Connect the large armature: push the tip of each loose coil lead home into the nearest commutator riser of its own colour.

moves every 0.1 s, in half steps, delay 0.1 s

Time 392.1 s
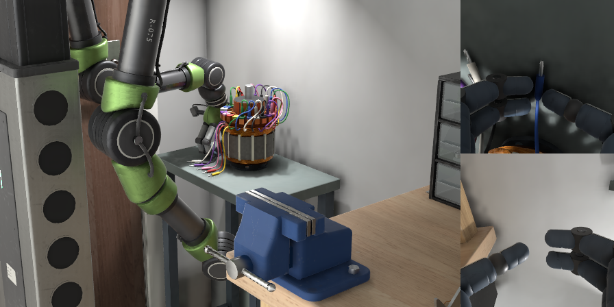C519 R548674612577500564436499577014t500484630i512515631m488515631e453602565 L486672741488597481556522579009t500513629i512488630m488488631e421604678

Lt500496501i500505500m500505500
hold
Lt500495500i500505500m500505500
Lt500495500i500505500m500505500
Lt500499500i500500499m500505500
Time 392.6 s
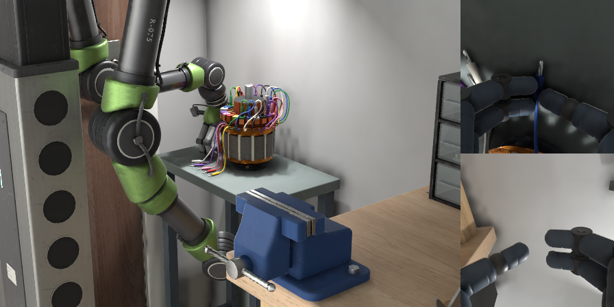C519 R548674612577500564436499577014t500484630i512515631m488515631e453602565 L487672741488597481556522579001t500510630i512492631m488492631e421604678

Lt500499499i500502499m500501499
Lt500496498i500504498m500503498
hold
Lt500496498
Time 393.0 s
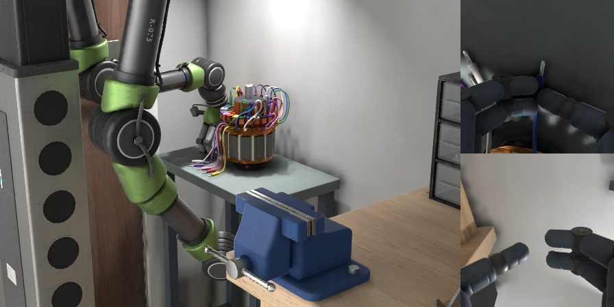C519 R548674612577500564436499577014t500484630i512515631m488515631e453602565 L486673741488597481556522579000t500508629i512492631m488494631e421604678

hold
hold
hold
hold
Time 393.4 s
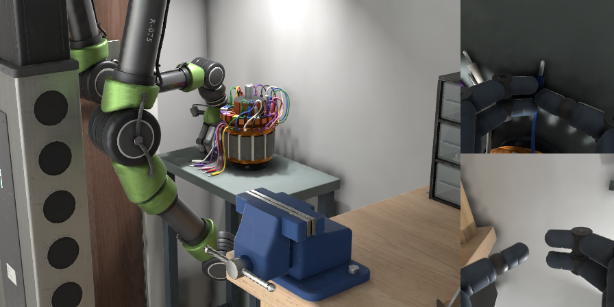C519 R548674612577500564436499577014t500484630i512515631m488515631e453601565 L486672741488597481556522579000t500507629i512492631m488494631e421604678

Lt500496498i500505497
Li500506497m500504498
Lt500495497m500504497
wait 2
L499496498t500494496i500507496m500505497
L499492498
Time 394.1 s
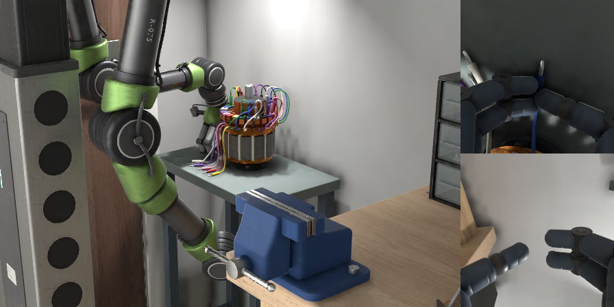C519 R548674612577500564436499577014t500484630i512515631m488515631e453602565 L487672741488597481556522579000t500507629i512492631m488494631e421604678

L499484498t500493495i500508495m500506496
L497478499
L497480499
Lt500491495i500509495m500507496
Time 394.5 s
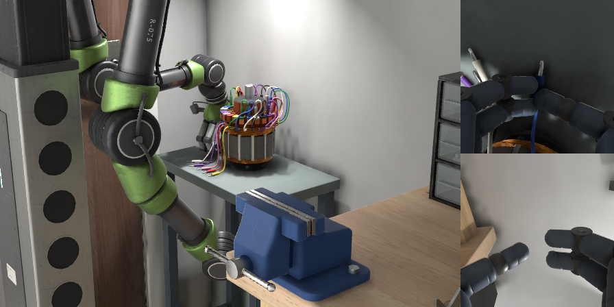C519 R548674612577500564436499577014t500484630i512515631m488515631e453602565 L486670741488597481556522579000t500507629i512492631m488494631e421604678

hold
L499498498t500490493i500510494m500508495
hold
hold
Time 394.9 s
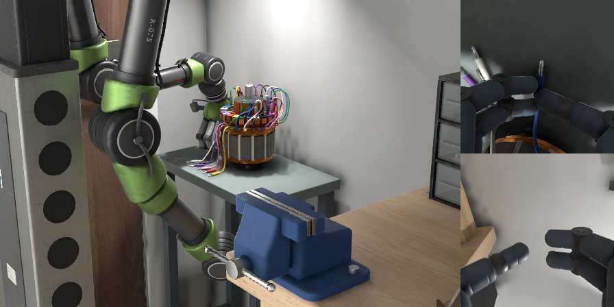C519 R548674612577500564436499577014t500484630i512515631m488515631e453602565 L486669741488597481556522579000t500507629i512492632m488495631e421604678

L489486498514486493500t500489492i500512493m500509494
L479474495530474483500
L469464492541464477500
L469460490543462472500t500488491i500513492m500510493
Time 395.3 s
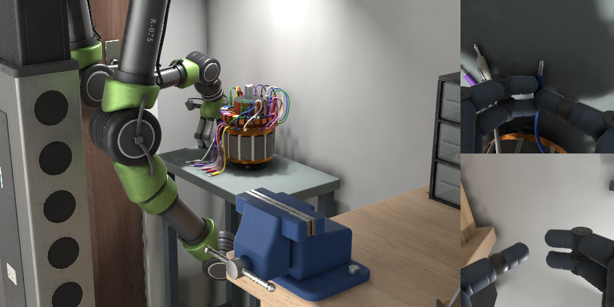C519 R548674612577500564436499577014t500484630i512515631m488515631e453601565 L485668741493599487552515584000t500507629i512492631m488495631e417605674

L471458489544464468500
L476458485542468462500t500487490
L481454483540474456500
L486450479536480451500t500486489i500514491m500511492
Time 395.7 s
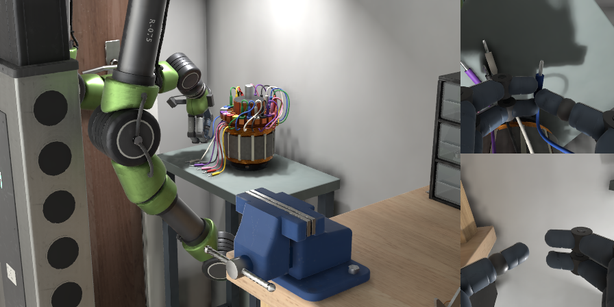C519 R548673612577500564436499577014t500484630i512515631m488515631e453602565 L480660740514598516529480594000t500507629i512492631m488495630e402605661

L491446475532484446500
L496444472526488442500
L501444472518492438500t500485488i500515490m500512492
L505446473510496437500
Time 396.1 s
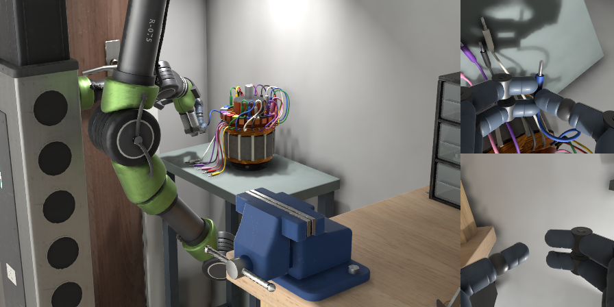C519 R548673612577500564436499577014t500484630i512515631m488515631e453602565 L480651737538586534512459590000t500507629i512492631m488495630e387601651

L508450474501498436500t500484487i500516490m500512491
L511452477492500435500
L512458479486500437500
L513462483478498438500t500483486i500517489m500513491
